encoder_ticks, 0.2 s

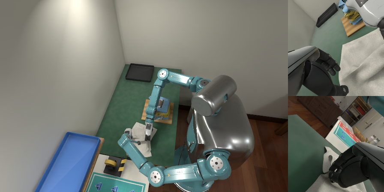R joints 88 37 -115 105 84 -14 -15, 427 -31 35, 4 20 -98, 19 96 21, 0, tips 16 44 122, 21 56 125, 4 55 123. L joints 72 12 -70 62 85 -58 -41, 565 -13 66, 0 -2 -100, -19 98 -2, 37, tips 15 -21 124, 22 -73 125, 4 -73 125. Torso joints 283. Base. Camera 356 466 1195, 10 -61 -78, -99 -9 -5
3046,2465,735,3241,3006,1894,1878,0,16,44,122,21,56,125,4,55,123,2865,2185,1252,2752,3009,1385,1585,37,15,-21,124,22,-73,125,4,-73,125,283,0,0,2048

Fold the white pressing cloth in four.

3045,2465,735,3241,3007,1895,1877,0,17,54,118,20,47,122,4,54,123,2868,2112,1258,2628,3026,1386,1499,37,15,-21,124,22,-73,125,4,-73,125,283,0,0,2048
